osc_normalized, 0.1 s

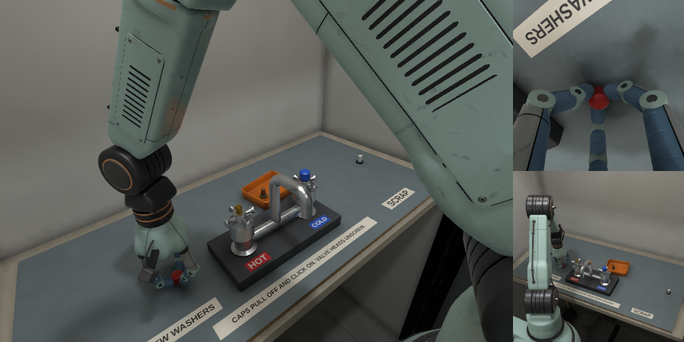R 384 208 30, 0 0 -100, 87 49 0, 15, tips 0 -14 145, 13 8 145, -15 8 146. Base. Camera -1 254 456, 72 -47 -51, -58 -81 -8

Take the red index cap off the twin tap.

[-0.002, 0.003, -0.003, 0.000, 0.000, 0.000, 0.99, 0.000, -0.019, 0.012, 0.025, 0.012, 0.019, -0.019, 0.019, 0.019, 0.000, 0.000, 0.000]
